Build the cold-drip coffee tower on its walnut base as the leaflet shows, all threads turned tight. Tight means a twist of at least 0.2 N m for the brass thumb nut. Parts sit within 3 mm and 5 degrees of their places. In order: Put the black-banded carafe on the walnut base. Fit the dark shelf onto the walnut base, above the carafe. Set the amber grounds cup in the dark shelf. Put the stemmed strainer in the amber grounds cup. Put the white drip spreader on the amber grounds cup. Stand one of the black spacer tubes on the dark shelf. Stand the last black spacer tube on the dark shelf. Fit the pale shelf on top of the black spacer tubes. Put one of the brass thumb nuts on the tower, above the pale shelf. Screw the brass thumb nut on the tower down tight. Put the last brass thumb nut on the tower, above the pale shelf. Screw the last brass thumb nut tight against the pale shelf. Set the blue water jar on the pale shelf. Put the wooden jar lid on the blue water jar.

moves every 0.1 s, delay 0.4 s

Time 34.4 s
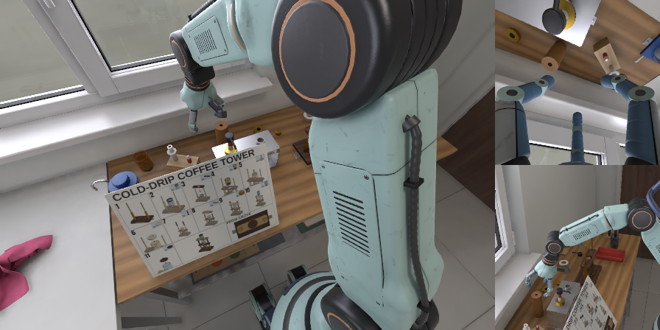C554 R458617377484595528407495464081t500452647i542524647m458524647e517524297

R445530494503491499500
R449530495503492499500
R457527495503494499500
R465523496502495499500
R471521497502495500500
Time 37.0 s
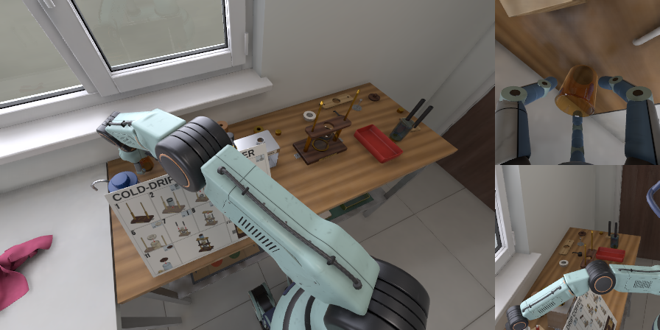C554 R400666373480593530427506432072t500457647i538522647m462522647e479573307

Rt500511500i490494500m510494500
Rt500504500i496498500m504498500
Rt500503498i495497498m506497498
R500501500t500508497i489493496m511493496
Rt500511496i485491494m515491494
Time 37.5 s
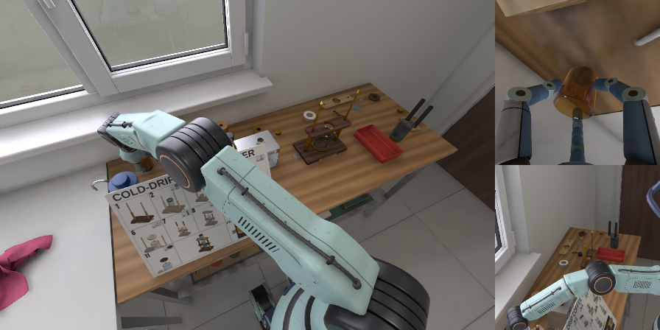C554 R400666373480593530427506432056t500466647i532518647m469518648e479574307

Ri486492495
hold
hold
R501489500
R504477499
R510467498500502500500
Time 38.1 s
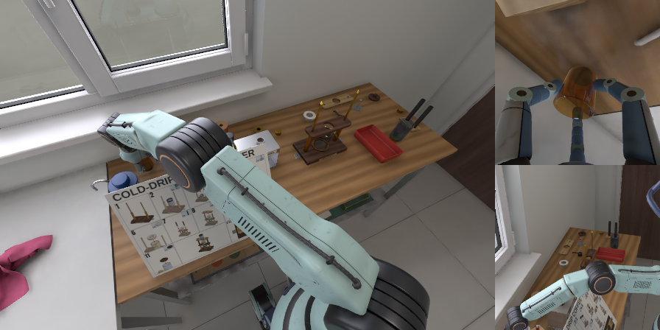C554 R400666373480593530427506432054t500466646i531518646m470517647e479574307

R515461496500503500500
R521452496500504500500
R525448495499505500500
R527444494499505500500
R530441494499505499500
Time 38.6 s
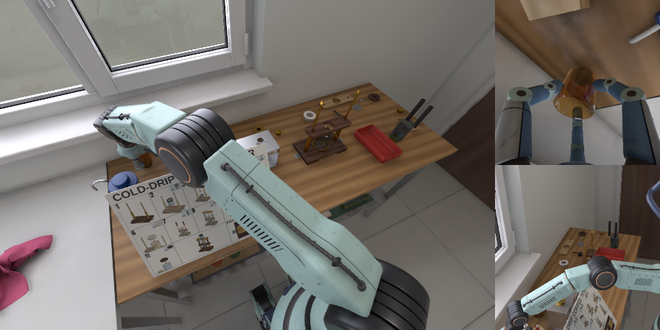C554 R402658373480593530426506433054t500466646i531518646m470517646e481567306

R532441495499506499500
R535443496499506499500
R540448497499505499500
R546451499499505499500
R552457502499505499500i487491496m513492496
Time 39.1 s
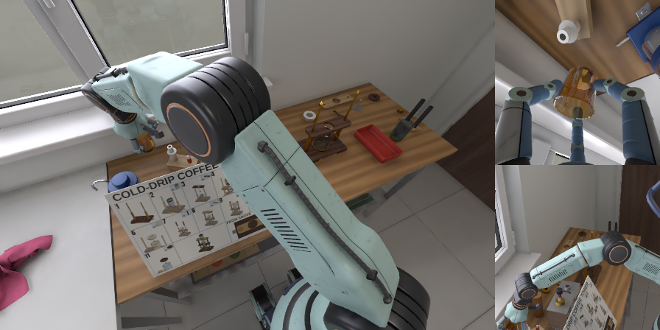C554 R417625370483593532420506440054t500466646i531518646m470517646e497538299

R555464504499504499500
R558469505499504499500
R560473507500504499500
R563477508500504499500
R563481509500503498500
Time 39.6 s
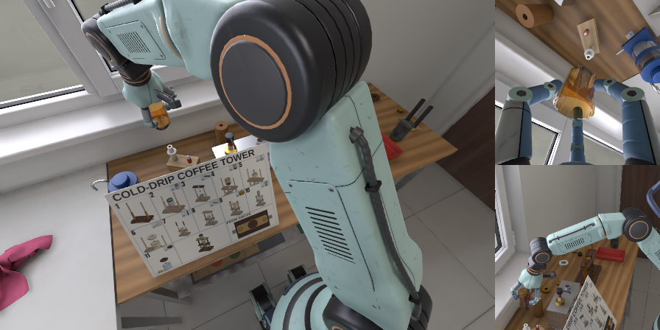C554 R442599369486594532415505448054t500465646i531517647m470517646e516521290

R564484510500503498500
R565487510
R565490511500502499500
R565492512500503498500
R565494512500503498500
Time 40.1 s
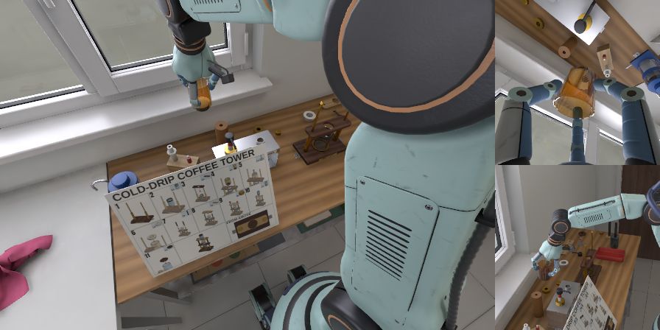C554 R476586373490594533412506454054t500465646i531517647m470517646e533512281

R565496512
R566497513500503499500
R566499513500504498500
R565502514500504498500
R565505514500504499500
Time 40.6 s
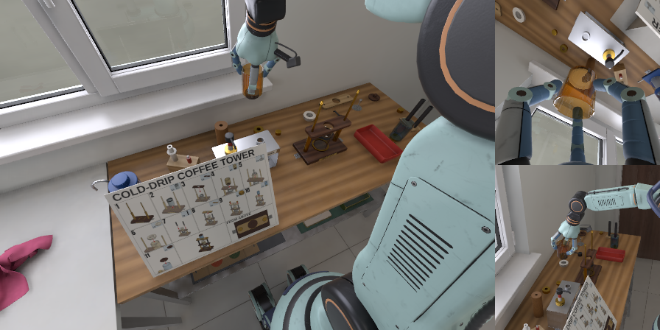C554 R508582379492594533410507457054t500465646i531517647m470517646e540509275

R564508514500504499500
R562513515501505498500
R558519515501507499500m512491496
R551526514500508499500
R538534513500508500500
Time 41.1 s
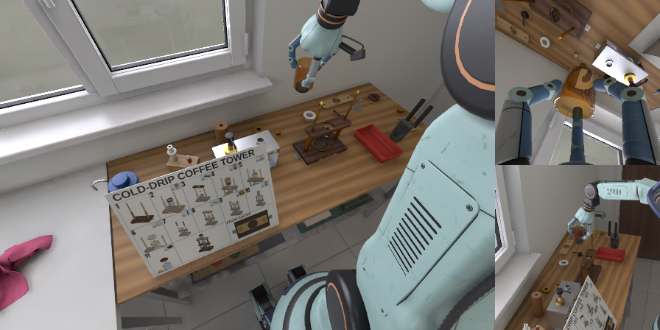C554 R544582386494594533408508463054t500465646i531517647m470517646e544510278

R525540512501509500500
R515547511501510500500
R508551510501510500500
R504546508501508501500
R503535506501506501500
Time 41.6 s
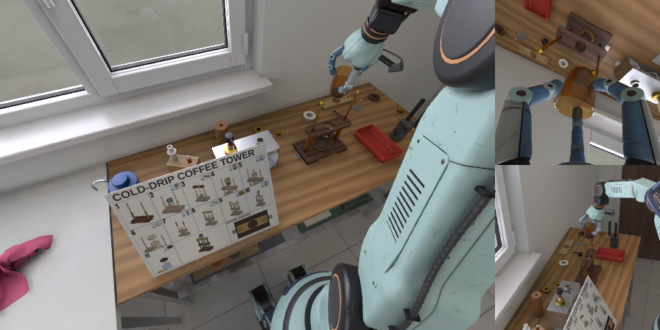C554 R573594393498594534404508474054t500465646i531517647m470517646e551514289

R502527504501505500500
R501522504501504500500
R501520503500503500500
R501517502500502500500
R501510500
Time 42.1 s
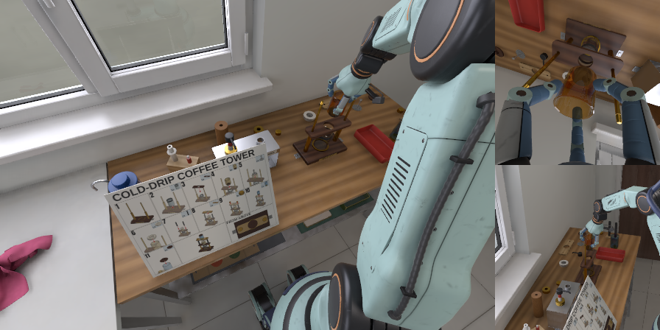C554 R579618397503594535401507490054t500465646i531517647m470517646e554520300

hold
hold
hold
hold
R500501500
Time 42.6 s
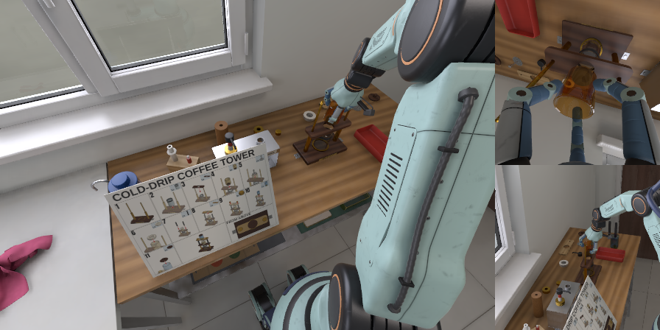C554 R580628399504593535400507494054t500465646i531517647m470517646e555523305

R499502500499501500500
R499504500498501500500
R500505500
R500506500
R500505500
R500505500
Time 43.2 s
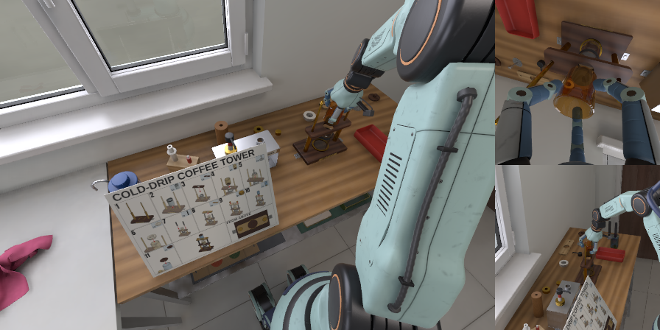C554 R579628399505594534400507495054t500465646i531517647m470517646e555523305

R500505500
R500505500
R500505500
R500506500
R500506500
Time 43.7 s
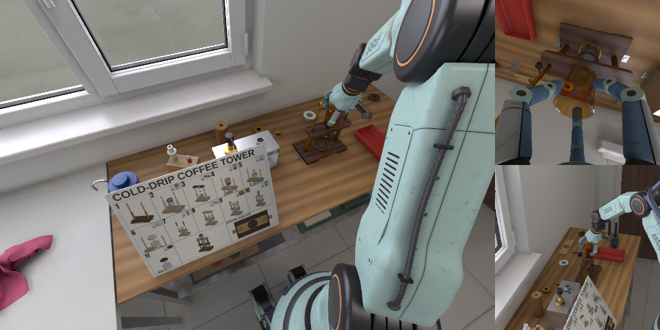C554 R580632399505594534400507495054t500465646i531517647m470517646e556525307

R500505500
R500505500
R500504499
R500500500
hold
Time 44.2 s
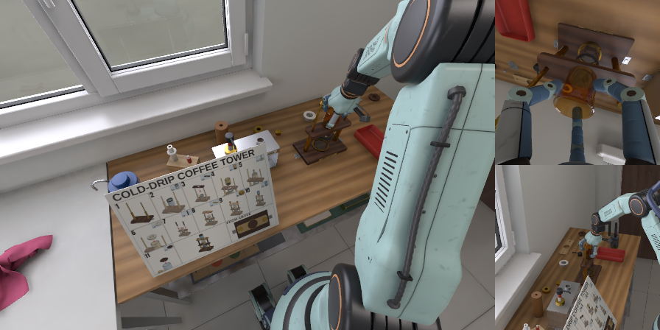C554 R580635399505594534400507495054t500465646i531517647m470517646e556525308

R500500500
hold
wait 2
Rt500511497i489492496m511493496
Rt500505499i495496499m505497499
Rt500499500i501500500m499500500
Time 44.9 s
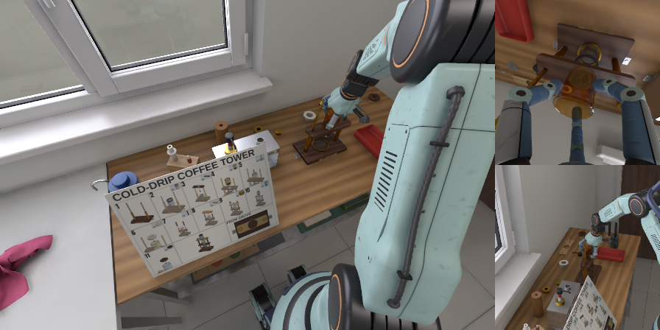C554 R580635399505594534400507495054t500465646i531517647m470516646e556526309

Rt500497500i502501500m498501500
Rt500496500i504502500m496502500
Rt500491500i508505500m492505500
hold
Rt500495500i504503500m496504500
hold
Rm500501500
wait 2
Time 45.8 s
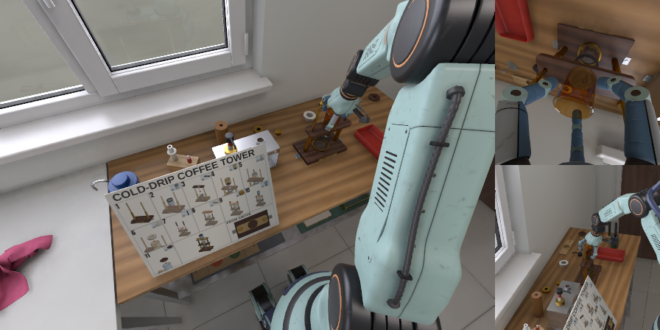C554 R580635399505594534400507495073t500455647i539522647m461521647e556526309

R500489500
R500478500t500506500i495497500m505497500
R499470499t500512500i490494500m510494500
R499465499499499500500t500512500i489494500m510494500
R498460498498498499500t500512500i489494500m511494500
R497458500497497499500t500512500i489494500m511494500
R496464507497497499500t500503500i498499500m502498500
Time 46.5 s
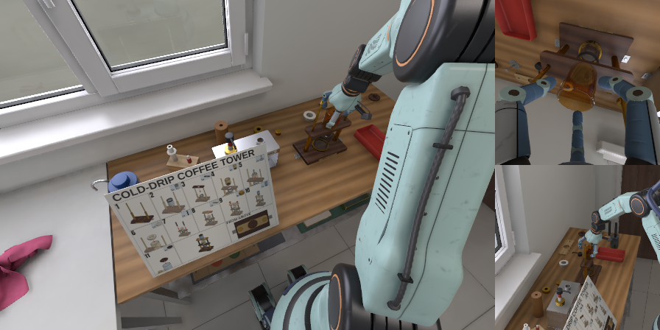C554 R580631399505594534400507495073t500456647i538522647m462522647e555524307

R496473517497497499500t500505499i493496498m506496498
R494483531497496500500t500504500i496497500m505497500
R492492541496495500500t500505498i495497498m505497498
R489506547496495499500t500507498i491495497m509495497
R487517548495495499500t500501500i498499500m502499500
